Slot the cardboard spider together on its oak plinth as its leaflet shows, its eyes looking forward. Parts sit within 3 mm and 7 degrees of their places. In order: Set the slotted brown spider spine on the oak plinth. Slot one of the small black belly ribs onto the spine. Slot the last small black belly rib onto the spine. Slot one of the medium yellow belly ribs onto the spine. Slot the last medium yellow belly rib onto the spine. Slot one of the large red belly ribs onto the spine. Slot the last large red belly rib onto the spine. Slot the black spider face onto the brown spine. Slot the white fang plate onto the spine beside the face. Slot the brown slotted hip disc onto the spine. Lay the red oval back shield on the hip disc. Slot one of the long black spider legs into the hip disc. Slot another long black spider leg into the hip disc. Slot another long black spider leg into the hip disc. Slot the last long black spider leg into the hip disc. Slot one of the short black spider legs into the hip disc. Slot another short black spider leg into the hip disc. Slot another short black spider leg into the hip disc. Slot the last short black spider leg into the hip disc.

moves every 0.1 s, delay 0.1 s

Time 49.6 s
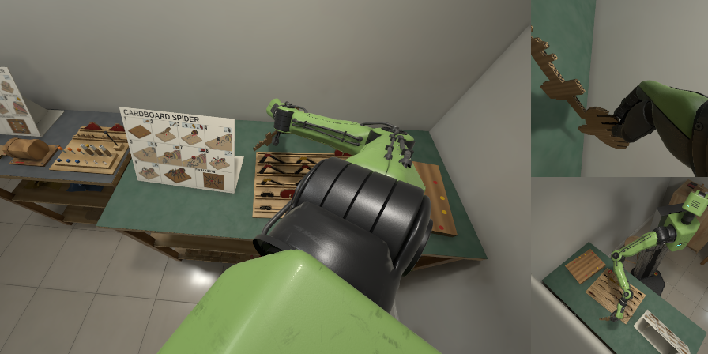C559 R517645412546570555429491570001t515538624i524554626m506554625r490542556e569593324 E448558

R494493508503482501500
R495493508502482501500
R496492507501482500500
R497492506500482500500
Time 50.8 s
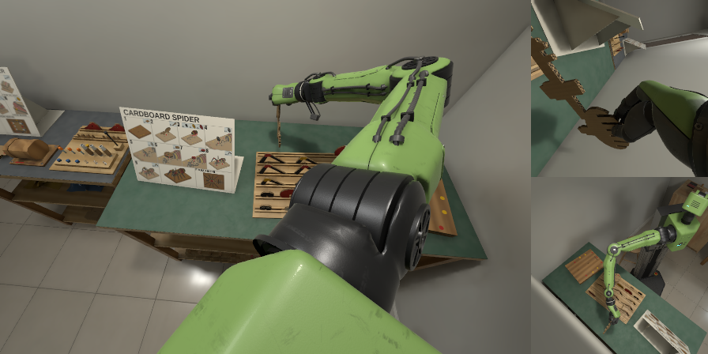C559 R514634420492572569400493496001t515538624i524554626m506554625r490542556e572561336 E448558

R511477502496483498500
R511475501497484498500
R512474499497485497500
R512474497497486497500
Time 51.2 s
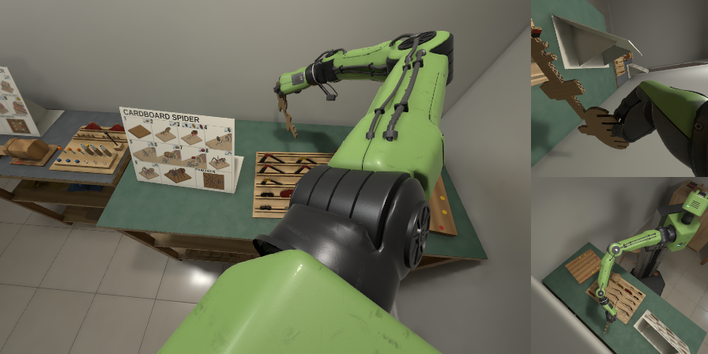C559 R518624420478575562404495472001t515538624i524554626m506554625r490542556e568553339 E448558

R511475497498487498500
R509479497499490498500
R507485497499493498500
R504492498499496499500
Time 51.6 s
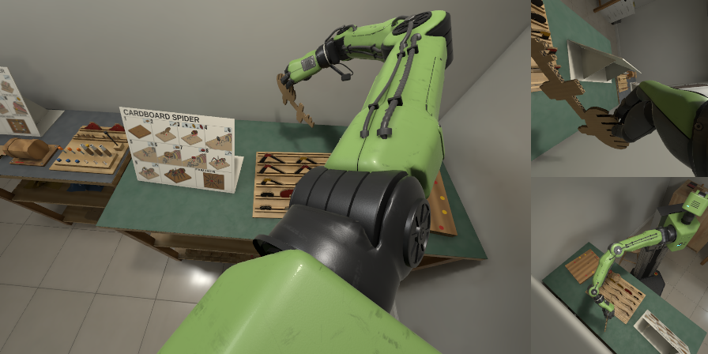C559 R522614419469578555411497454001t515538624i524554626m506554625r490542556e564548341 E448558

hold
hold
hold
B500500496
B500500487
